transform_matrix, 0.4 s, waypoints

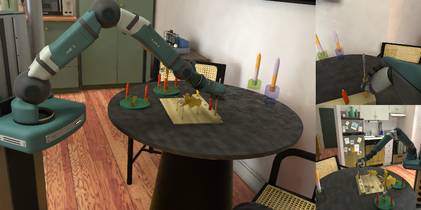R 579 503 858, 2 68 -73, 100 0 3, 3, tips 16 35 125, 15 62 125, 6 43 74. Base. Camera 781 -767 1296, -32 88 -36, 93 36 5
matrix: -0.016 1.000 0.020 0.579 0.734 -0.002 0.679 0.503 0.679 0.026 -0.734 0.858; gripper: 0.003; thumb: 0.016 0.035 0.125; index: 0.015 0.062 0.125; middle: 0.006 0.043 0.074
base: 0.000 0.000 0.000

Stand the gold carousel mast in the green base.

matrix: -0.015 1.000 0.022 0.579 0.735 -0.004 0.678 0.503 0.678 0.026 -0.734 0.878; gripper: 0.000; thumb: 0.016 0.047 0.120; index: 0.018 0.049 0.121; middle: 0.006 0.044 0.069
base: 0.001 0.000 0.000
